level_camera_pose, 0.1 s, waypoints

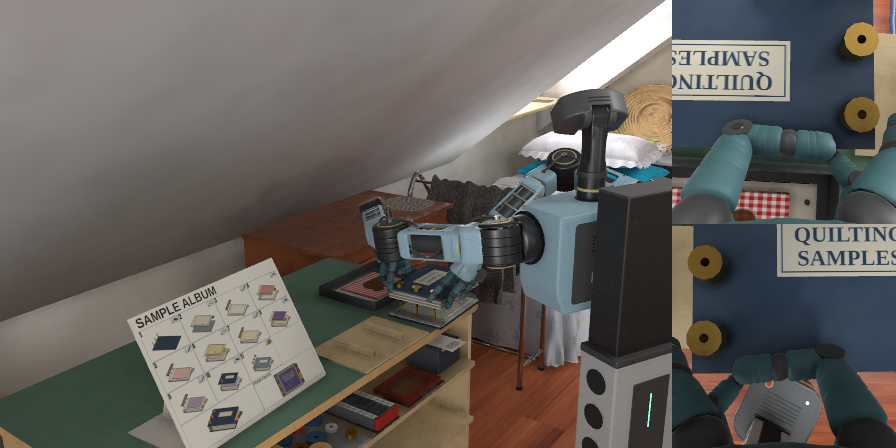R 285 780 1877, -37 89 28, 60 0 80, 55, tips 18 -92 115, 19 -21 85, -19 38 131, -19 -38 130. L 170 780 1963, 37 89 -28, -60 0 -80, 55, tips 18 92 115, 19 21 85, -19 -38 131, -19 38 131. Base. Camera 850, -1 29 96, 100 3 0
R571695719463589528560500580055t500500500i500500500m500500500r500500500 L542695741537589472440500420055t500500500i500500500m500500500r500500500 B500500500

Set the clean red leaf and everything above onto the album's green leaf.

R571696720462588528561500580055r500500501 L543696740537588471439500421056 B500499500
